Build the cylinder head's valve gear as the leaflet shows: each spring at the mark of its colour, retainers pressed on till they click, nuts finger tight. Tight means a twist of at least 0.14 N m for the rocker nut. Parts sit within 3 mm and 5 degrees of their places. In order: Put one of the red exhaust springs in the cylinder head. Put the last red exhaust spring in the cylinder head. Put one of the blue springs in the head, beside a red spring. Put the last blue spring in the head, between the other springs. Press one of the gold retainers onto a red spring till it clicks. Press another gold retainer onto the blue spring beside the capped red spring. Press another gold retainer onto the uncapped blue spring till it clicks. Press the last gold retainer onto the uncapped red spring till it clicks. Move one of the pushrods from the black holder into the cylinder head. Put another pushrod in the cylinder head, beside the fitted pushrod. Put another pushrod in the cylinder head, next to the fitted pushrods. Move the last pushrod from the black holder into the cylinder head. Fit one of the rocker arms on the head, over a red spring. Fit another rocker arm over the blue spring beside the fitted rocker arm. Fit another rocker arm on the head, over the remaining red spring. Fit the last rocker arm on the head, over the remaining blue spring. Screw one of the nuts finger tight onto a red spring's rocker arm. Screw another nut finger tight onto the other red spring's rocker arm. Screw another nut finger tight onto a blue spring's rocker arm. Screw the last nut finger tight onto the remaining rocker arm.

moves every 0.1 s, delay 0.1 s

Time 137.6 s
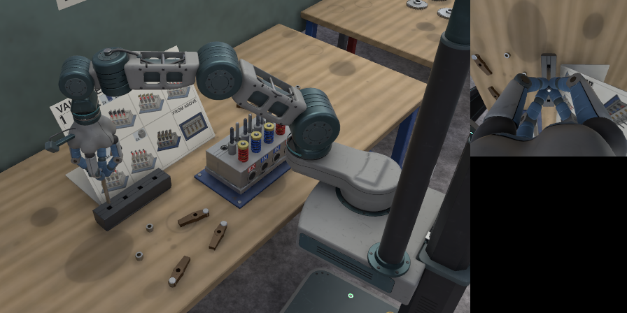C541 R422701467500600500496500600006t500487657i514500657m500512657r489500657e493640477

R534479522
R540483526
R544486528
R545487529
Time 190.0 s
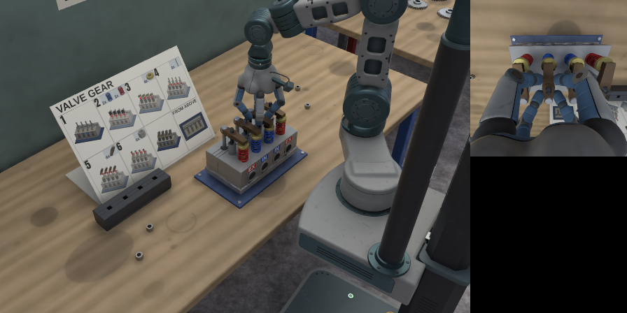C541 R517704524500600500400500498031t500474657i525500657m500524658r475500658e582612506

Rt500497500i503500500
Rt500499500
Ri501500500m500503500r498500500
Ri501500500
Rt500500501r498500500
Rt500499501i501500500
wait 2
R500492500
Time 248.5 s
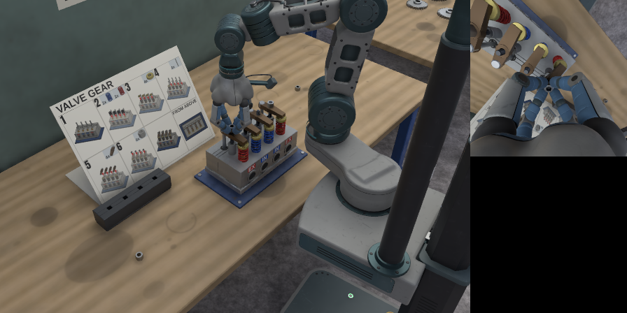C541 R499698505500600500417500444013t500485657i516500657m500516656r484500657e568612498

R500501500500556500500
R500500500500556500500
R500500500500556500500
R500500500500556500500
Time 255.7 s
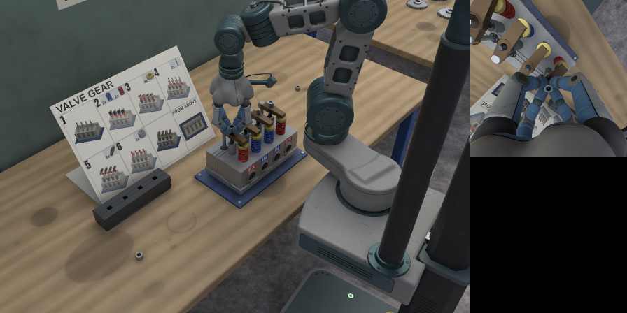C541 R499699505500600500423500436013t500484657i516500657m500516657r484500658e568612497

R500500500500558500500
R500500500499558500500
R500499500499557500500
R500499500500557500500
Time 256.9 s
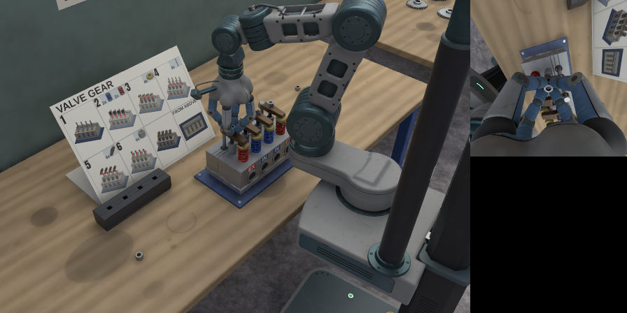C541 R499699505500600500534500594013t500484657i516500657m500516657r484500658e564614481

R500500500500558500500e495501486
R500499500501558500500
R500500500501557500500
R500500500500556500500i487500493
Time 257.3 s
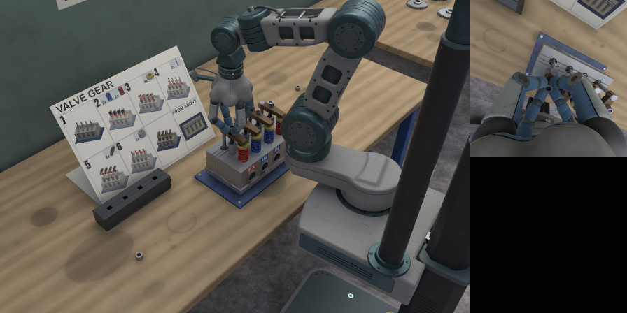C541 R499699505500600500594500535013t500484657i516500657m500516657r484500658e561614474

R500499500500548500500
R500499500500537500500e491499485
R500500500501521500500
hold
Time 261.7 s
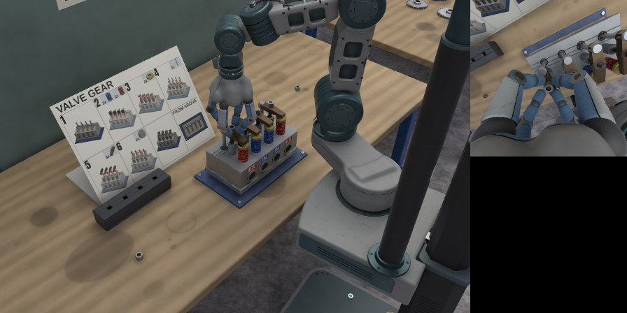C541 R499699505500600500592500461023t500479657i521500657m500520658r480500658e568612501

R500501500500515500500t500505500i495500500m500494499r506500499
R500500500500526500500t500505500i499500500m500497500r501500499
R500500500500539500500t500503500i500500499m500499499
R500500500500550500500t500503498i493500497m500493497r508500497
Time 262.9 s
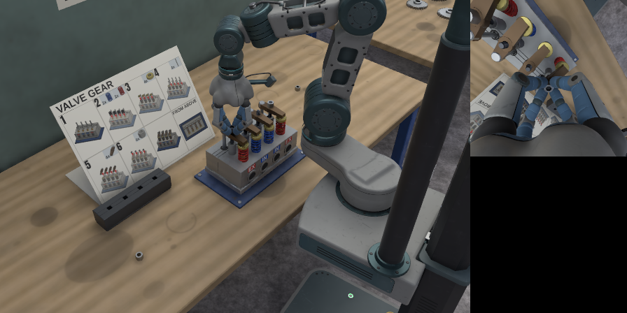C541 R499699505500600500426500433013t500484657i516500657m500516657r484500658e567612495

R500500500500557500500
R500499500500557500500
R500499500500558500500e498501492
R500500500500558500500
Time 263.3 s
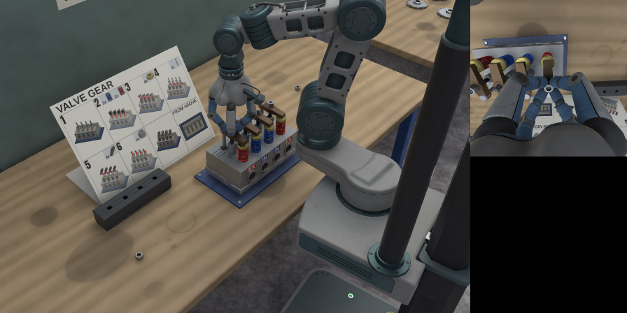C541 R499699505500600500403500524013t500484657i516500657m500516657r484500658e567613490

R500499500500557500500
R500499500500557500500
R500500500500558500500
R500500500500558500500
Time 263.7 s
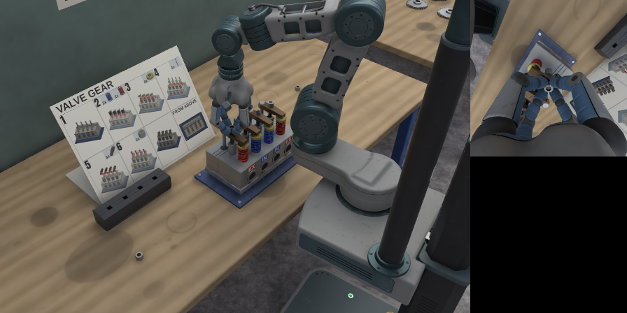C541 R499699505500600500446500584013t500484657i516500657m500516657r484500658e566613485

R500499500500557500500
R500499500500557501500
R500500500500558501500
R500500500500558500500
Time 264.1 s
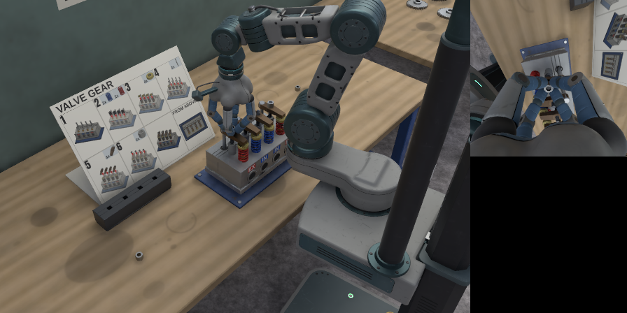C541 R499699505500600500529500596013t500484657i516500657m500516657r484500658e563614478

R500499500500557500500
R500499500500557500500
R500500500501558500500e493499487
R500500500501557500500
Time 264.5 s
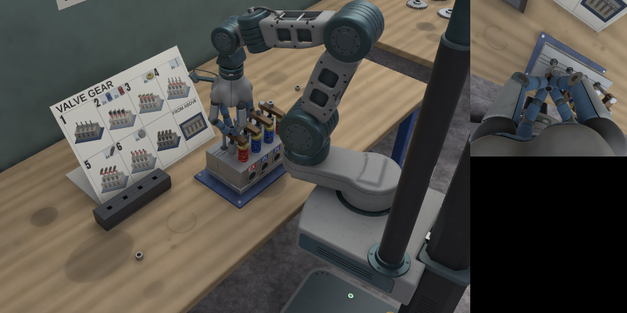C541 R499699505500600500592500539013t500484657i516500657m500516657r484500658e560614471

R500499500500549500500
R500499500500540500500
R500499500500524500500
R500499500500509500500
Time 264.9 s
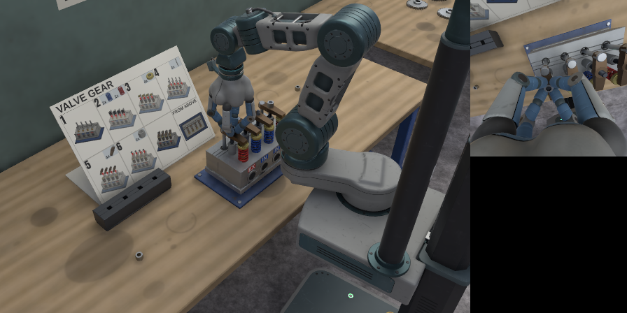C541 R499699504500600500596500473013t500484657i516500657m500516657r484500658e556614466

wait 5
R500498501
hold
hold
R500499501500497500500t500505498i491500496m500490495r510500495
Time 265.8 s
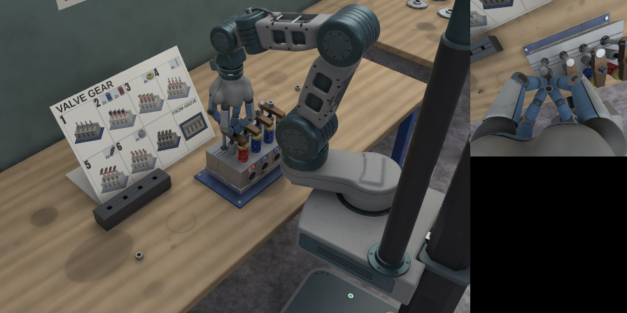C541 R499699505500600500595500470013t500484657i516500657m500516658r484500658e556613465

R500499500500492500500t500501499i499500499m500498499r502500499
R500498500500482500500t500498500i502500500m500502500r498500500
R500499500500472500500t500496500i504500500m500504500r496500500
R500499501500459500500t500496500m500504500r496500500
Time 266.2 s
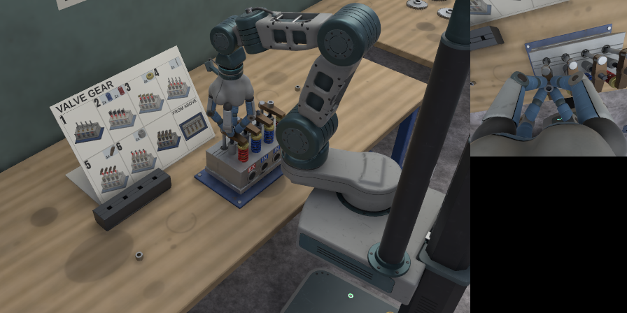C541 R499699505500600500599500489016t500483657i518500658m500518658r482500658e556613466

R501500500500448500500t500498500
R501500500500443500500t500499500m500503500r497500500
R500500500500443500500t500499501i501500500
R500500500500443500500i501500500
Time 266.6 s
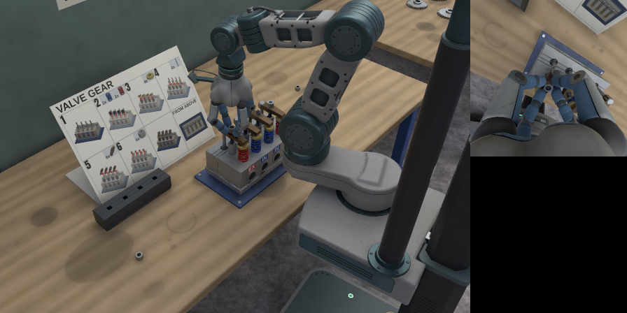C541 R499699505500600500579499561023t500480657i521500657m500521658r478500658e560614471

R500500500499442500500t500498501
R500500500499442500500t500499500i501500500r500500499
R500500501500443500500
R500500501500443500500
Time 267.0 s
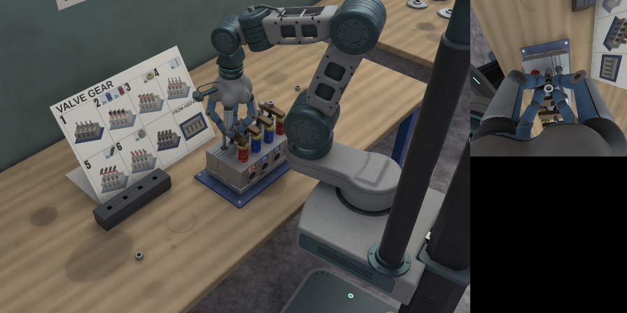C541 R499699505500600500504500600025t500478658i522500657m500522658r478500658e563614478

R500500500500443500500
R500500500499443500500
R500500500499442500500
R500500500500442500500
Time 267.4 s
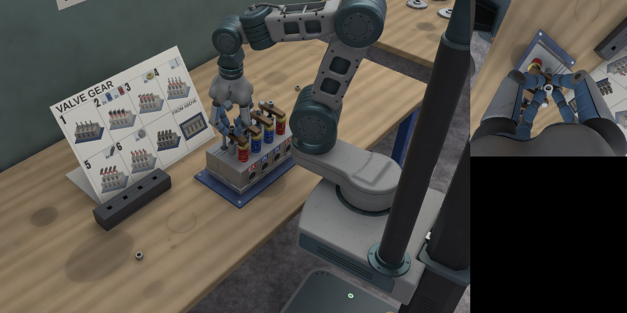C541 R499699505500600500427500568025t500478657i522500657m500522658r478500657e565613484

R500500500500443500500
R500499500500443500500
R500499500500443500500
R500500500500442500500
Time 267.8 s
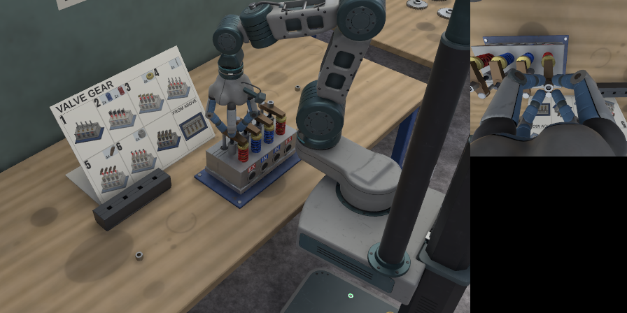C541 R499699505500600500401500488025t500478657i522500657m500522658r478500657e567613490

R500500500500442500500
R500500500500443500500
R500500500500443500500
R500500500500442500500
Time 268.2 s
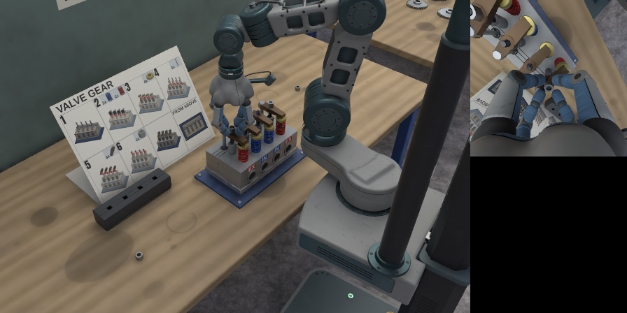C541 R499699505500600500445500416025t500478657i522500657m500522658r478500657e567612495

R500500500500442500500
R500500500500443500500
R500500500500443500500
R500500500500443500500
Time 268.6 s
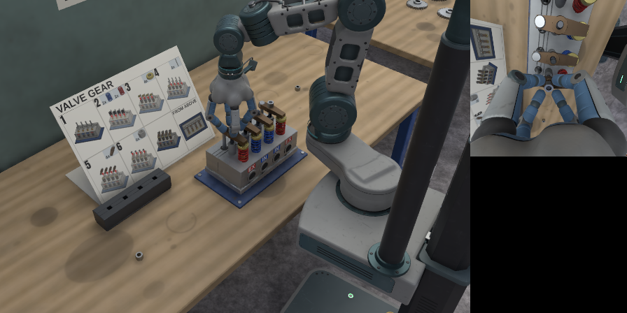C541 R499699505500600500529500404025t500478657i522500657m500522658r478500657e567612498

R500499500500444501500
R500500500500452501500
R501500500500463500500
R500500500500479500500
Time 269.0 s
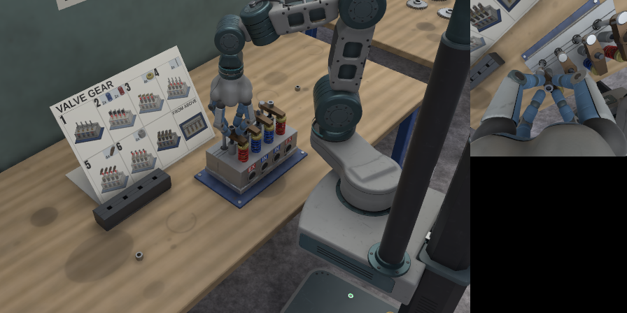C541 R499699505500600500590500456025t500478657i522500657m500522658r478500657e568612501

hold
hold
hold
hold
hold
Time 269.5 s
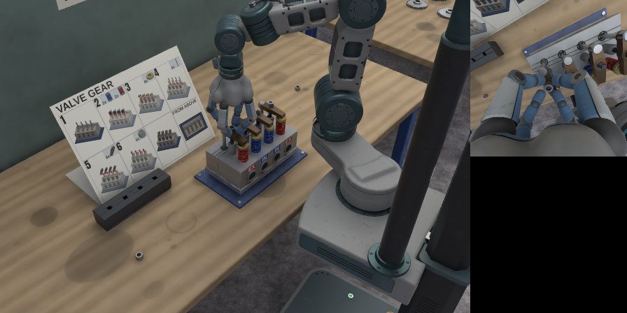C541 R499699505500600500592500462025t500478657i522500657m500522658r478500657e568612501

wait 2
R500501500500503500500t500505500i495500500m500494500r504500500
R500501500500508500500
R500501500500517500500t500505500i495500500r504500500
R500500500500528500500t500505500i495500500m500499499r504500500
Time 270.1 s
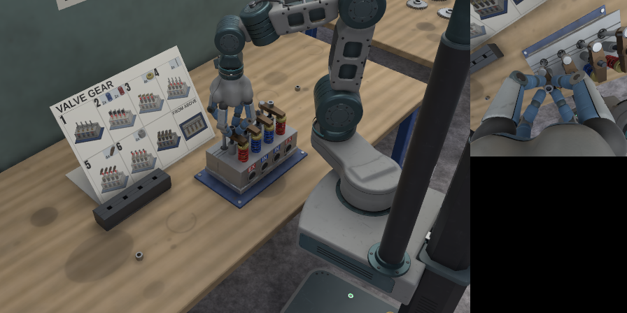C541 R499699505500600500590500456019t500481658i519500658m500519658r480500657e568612501

R500500500500541500500t500500499i495500500m500499499r504500500
R500500500500552500500i499500500r504500500
R501500500500557500500t500503498i495500497m500494498r504500498
R500500500500557500500t500508497i490500494m500488495r509500495
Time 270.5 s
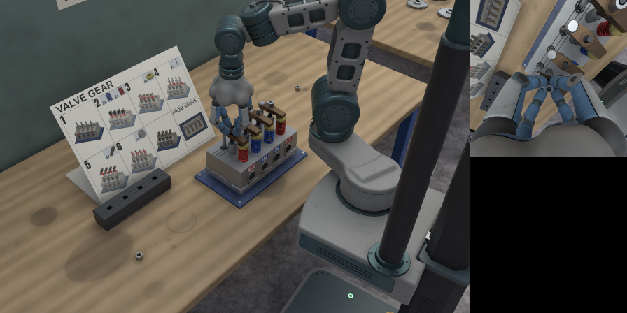C541 R499699505500600500551500414017t500483657i517500659m500519658r482500658e568612499

R500501500500557500500t500511496i484500491m500483492r514500492
R500500500500558500500t500510496r515500492
R500500500499558500500i484500492m500484492
R500500500499558500500
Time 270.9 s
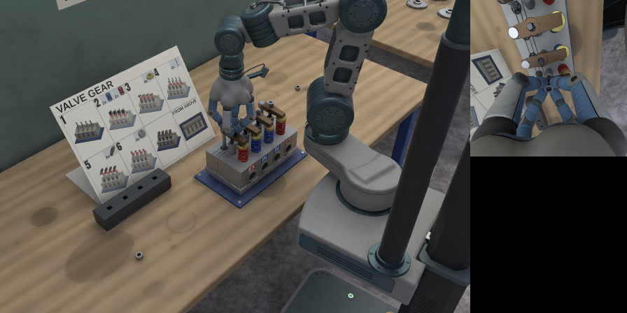C541 R499699505500600501467500406013t500485657i516500657m500517657r484500657e568612496

R500500500500557500500
R499500500500557499500
R499500500500558500500
R499500500500558500500
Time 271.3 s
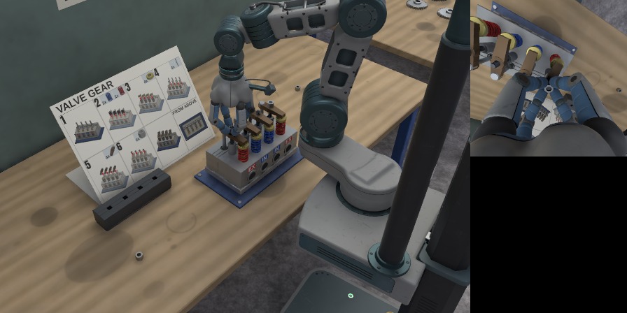C541 R499699505500600500407500464013t500485657i516500657m500517657r484500657e567613492

R500500500500558500500
R500499501500557500500
R500499501500557500500e498502490
R500500501500558500500
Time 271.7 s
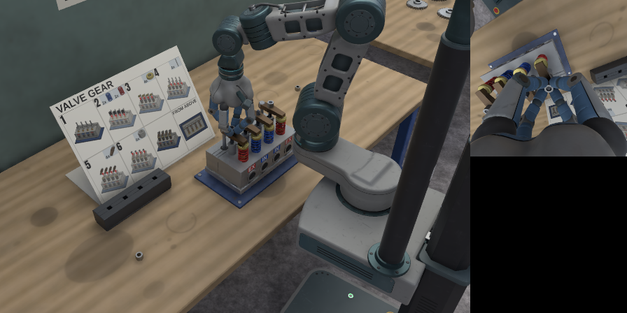C541 R499699504500600500412500548013t500485657i516500658m500516657r484500657e566613487

R500499501500558500500
R500499501500558500500t500510495i485500492r513500493
R500499501501558500500
R500499501501557500500
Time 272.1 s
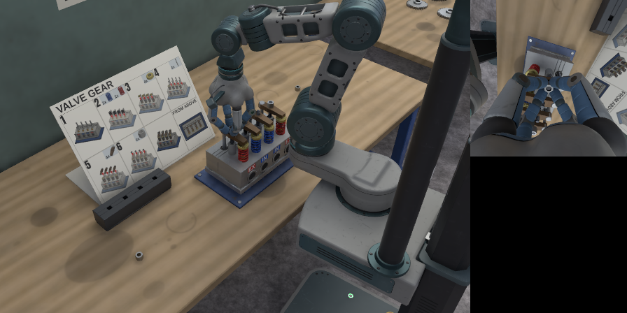C541 R499699504500600500491500600013t500485657i516500658m500516657r484500657e563614479

R500499501500557500500
R500499501500558500500
R501499501501558500500
R501499500501557500500
